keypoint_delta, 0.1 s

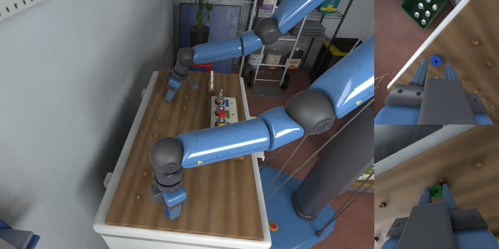R -65 617 849, -33 94 11, 32 0 95, 31. L -33 585 288, 0 100 -1, -48 0 88, 45. Base. Camera 654, 2 69 73, 100 -2 0

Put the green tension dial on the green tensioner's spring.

R513479492501499506497499493 L500500500 B500500500
